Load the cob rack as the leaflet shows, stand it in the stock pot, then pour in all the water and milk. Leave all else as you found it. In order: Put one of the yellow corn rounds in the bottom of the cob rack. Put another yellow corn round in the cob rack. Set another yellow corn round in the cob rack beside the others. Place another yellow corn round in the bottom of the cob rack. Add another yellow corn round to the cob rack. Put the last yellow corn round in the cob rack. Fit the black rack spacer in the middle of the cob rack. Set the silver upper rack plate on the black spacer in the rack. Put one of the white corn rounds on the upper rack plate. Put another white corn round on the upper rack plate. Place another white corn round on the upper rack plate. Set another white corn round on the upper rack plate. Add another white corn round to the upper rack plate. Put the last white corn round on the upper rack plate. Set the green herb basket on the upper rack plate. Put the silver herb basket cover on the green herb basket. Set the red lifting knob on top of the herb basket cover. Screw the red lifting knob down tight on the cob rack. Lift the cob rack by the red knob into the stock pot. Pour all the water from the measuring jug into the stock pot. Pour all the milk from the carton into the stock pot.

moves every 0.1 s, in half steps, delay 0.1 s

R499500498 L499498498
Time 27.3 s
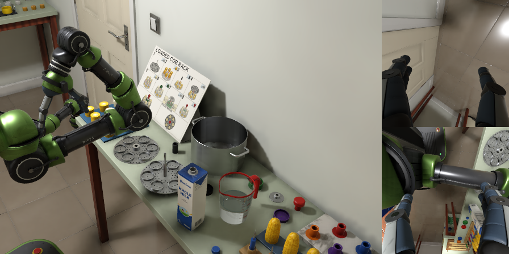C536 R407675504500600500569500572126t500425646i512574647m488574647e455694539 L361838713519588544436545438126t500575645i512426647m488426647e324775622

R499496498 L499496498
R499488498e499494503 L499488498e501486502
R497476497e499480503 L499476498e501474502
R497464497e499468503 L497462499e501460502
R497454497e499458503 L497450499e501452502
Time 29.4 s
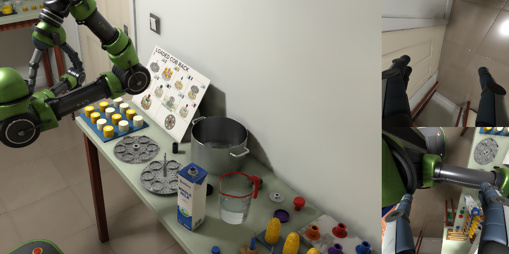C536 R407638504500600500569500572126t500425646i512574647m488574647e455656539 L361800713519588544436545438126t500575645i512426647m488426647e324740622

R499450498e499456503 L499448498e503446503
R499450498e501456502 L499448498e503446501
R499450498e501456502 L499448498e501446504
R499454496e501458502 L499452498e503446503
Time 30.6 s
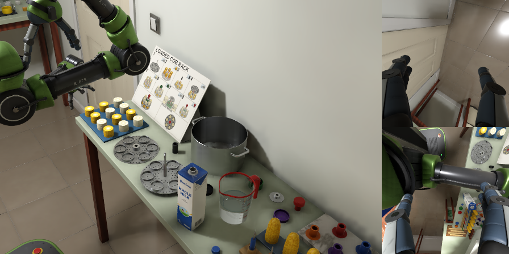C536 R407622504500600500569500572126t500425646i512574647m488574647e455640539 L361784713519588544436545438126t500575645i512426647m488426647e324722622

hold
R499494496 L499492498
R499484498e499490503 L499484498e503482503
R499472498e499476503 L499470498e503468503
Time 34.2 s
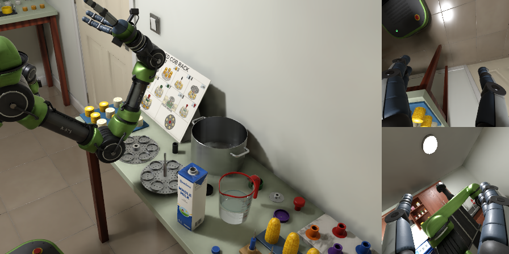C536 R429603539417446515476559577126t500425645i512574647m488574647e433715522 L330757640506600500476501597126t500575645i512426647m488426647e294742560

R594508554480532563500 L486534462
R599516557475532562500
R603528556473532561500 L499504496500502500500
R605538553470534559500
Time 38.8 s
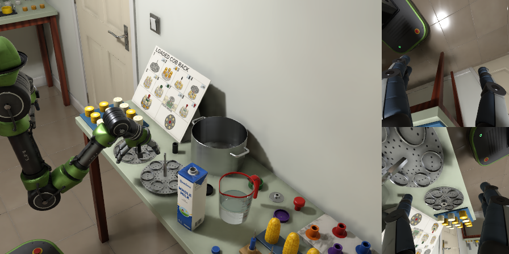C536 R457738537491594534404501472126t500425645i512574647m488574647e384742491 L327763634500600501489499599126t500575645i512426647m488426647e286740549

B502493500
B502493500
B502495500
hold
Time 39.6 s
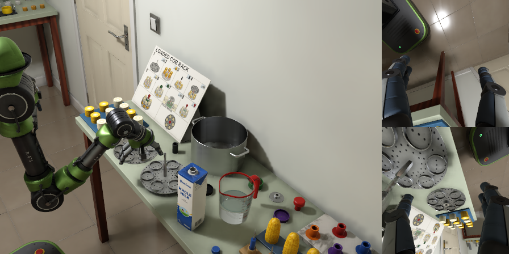C536 R460738536491594534404501472126t500425645i512574647m488574647e387742490 L330763632500600501489499599126t500575645i512426647m488426647e289740547

B501498500
B501497500
hold
B501497500
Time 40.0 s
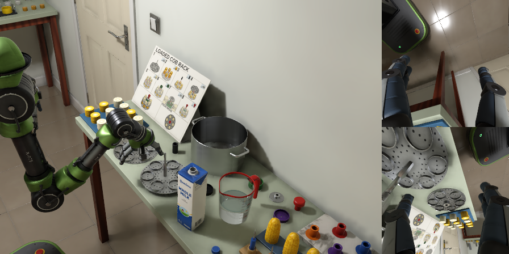C536 R461738536491594534404501472126t500425645i512574647m488574647e387742490 L331763632500600501489499599126t500575645i512426647m488426647e289740547

B501497500
B501496500
B501496500
B502496500
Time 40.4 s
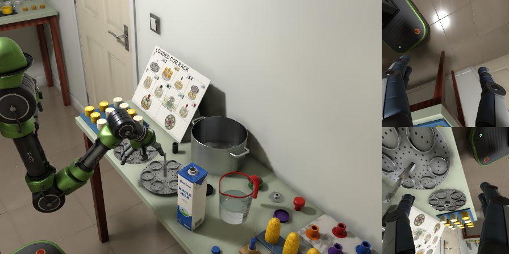C536 R462738535491594534404501472126t500425645i512574647m488574647e388742489 L332763631500600501489499599126t500575645i512426647m488426647e290740546

B502496501
B502496501
B501495500
B501495500
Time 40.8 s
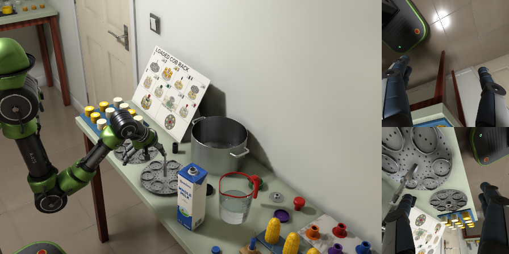C536 R464738535491594534404501472126t500425645i512574647m488574647e390742488 L334763631500600501489499599126t500575645i512426647m488426647e292740546

B502495500
B502495500
B502495500
B502495500
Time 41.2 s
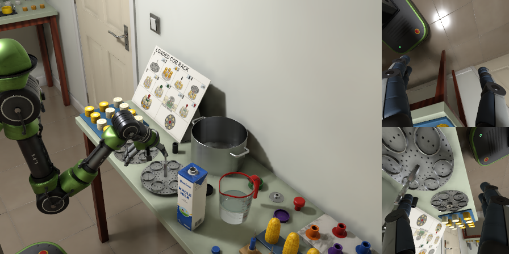C536 R466738533491594534404501472126t500425646i512574647m488574647e392742488 L335763630500600501489499599126t500575645i512426647m488426647e294740545

B502495500
B502494500
B501494500
B502494500
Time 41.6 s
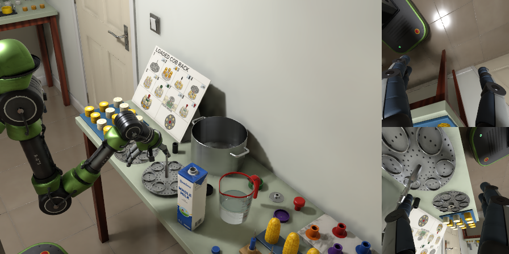C536 R468738533491594533404501472126t500425646i512574647m488574647e394742487 L337763629500600501489499599126t500575645i512426647m488426647e296740544

B502495500
B502495500
B501495500
R497498499t500499500 B502494500
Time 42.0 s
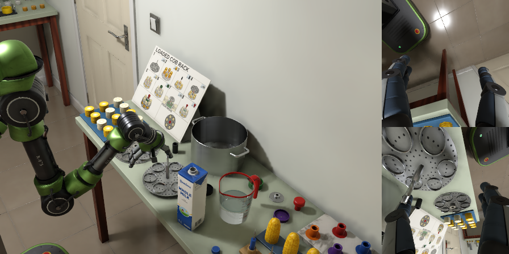C536 R470738532491594533404501472126t500425646i512574647m488574647e396742486 L340763628500600501489499599126t500575645i512426647m488426647e298740543

B502495500
B502495500
B501495500
Rt500501500 B501495500
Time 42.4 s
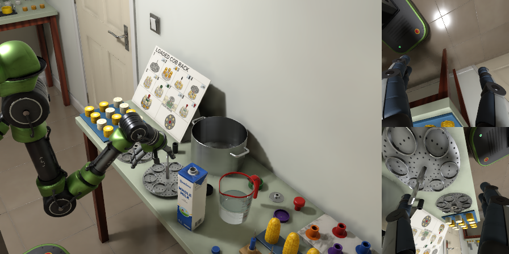C536 R472738531491594534404501472126t500424645i512574647m488574647e398742485 L342763627500600501489499599126t500575645i512426647m488426647e300740542

B501496500
B502496500
B502496501
B501496501
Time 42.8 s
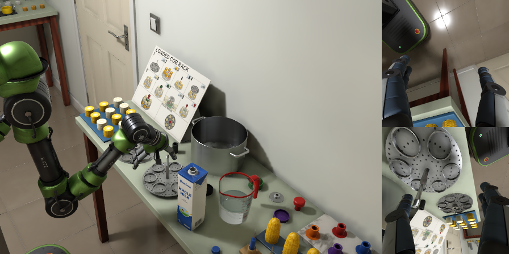C536 R474738530491594534404501472126t500425646i512574647m488574647e400742484 L343763626500600501489499599126t500575645i512426647m488426647e302740541

B501497500
B501497500
hold
B500498500
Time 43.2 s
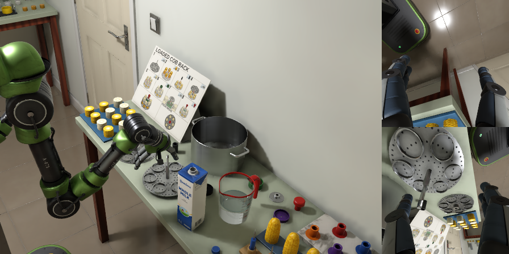C536 R475738529491594534404501472126t500425645i512574647m488574647e401742483 L345763625500600501489499599126t500575645i512426647m488426647e303740540

B501498499
hold
B501499500
hold
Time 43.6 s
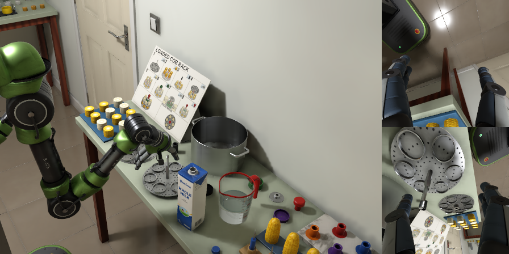C536 R476738529491594534404501472126t500425645i512574647m488574647e402742483 L345763625500600501489499599126t500575645i512426647m488426647e304740540

B500499500
hold
B500499500
B501498501
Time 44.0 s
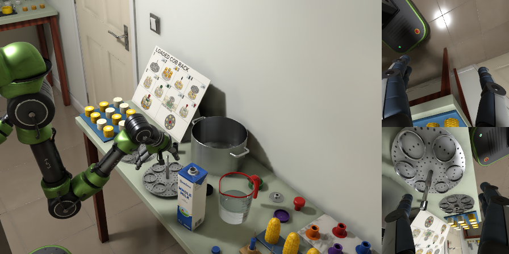C536 R476738529491594534404501472126t500425645i512574647m488574647e402742483 L346763625500600501489499599126t500575645i512426647m488426647e304740540

B501496501
B502495500
B502494500
B502493500
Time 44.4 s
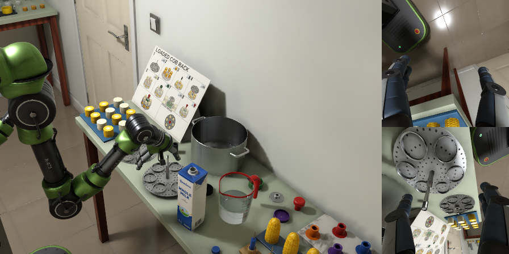C536 R477738529491594533404501472126t500425645i512574647m488574647e404742482 L347763624500600501489499599126t500575645i512426647m488426647e306740539

B502492500
B503491500
B503491500
B503490500
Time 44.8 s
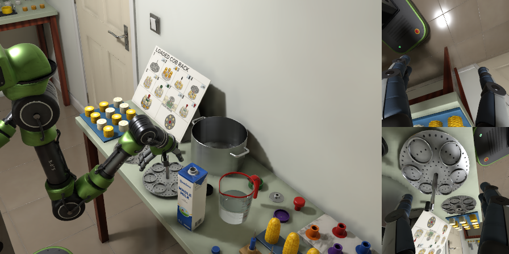C536 R480738527491594534404501472126t500425645i512574647m488574647e407742481 L350763623500600501489499599126t500575645i512426647m488426647e309740538

B504490500
B504489500
B504489500
B503489500
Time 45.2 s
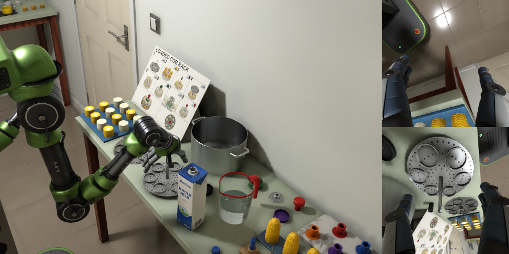C536 R484738525491594534404501472126t500425645i512574647m488574647e411742479 L354763621500600501489499599126t500575645i512426647m488426647e313740536

B503490501
B503491501
B503491500
B503492500
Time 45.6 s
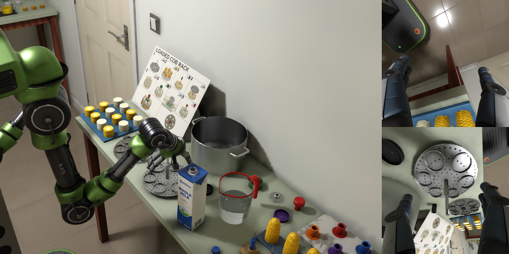C536 R488738523491594534404501472126t500425645i512574647m488574647e415742477 L358763619500600501489499599126t500575645i512426647m488426647e316740534

B503493500
B502494500
B502494500
B501496500
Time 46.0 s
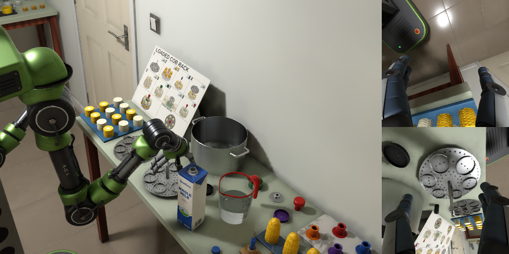C536 R491738522491594534404501472126t500425645i512574647m488574647e418742476 L361763618500600501489499599126t500575645i512426647m488426647e320740533

B501497500
hold
hold
hold
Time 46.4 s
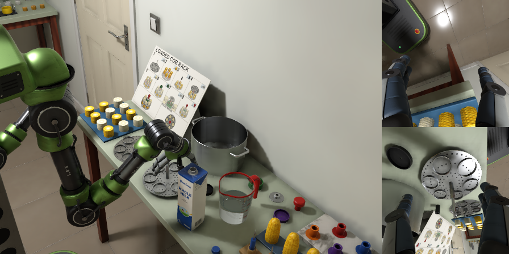C536 R492738521491594534404501472126t500425645i512574647m488574647e419742475 L362763617500600501489499599126t500575645i512426647m488426647e321740532

hold
B500499500
hold
B501498500
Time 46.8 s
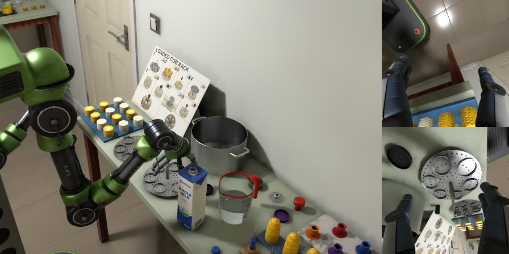C536 R492738521491594533404501472126t500425645i512574647m488574647e419742475 L362763617500600501489499599126t500575645i512426647m488426647e321740532

B501497500
hold
B501497500
B501497500
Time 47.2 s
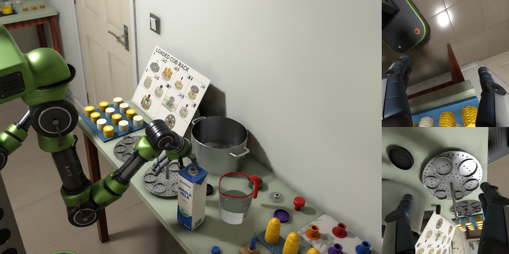C536 R493738521491594533404501472126t500425645i512574647m488574647e420742475 L363763617500600501489499599126t500575645i512426647m488426647e322740531

B502496500
B501496500
B501496500
B501496501
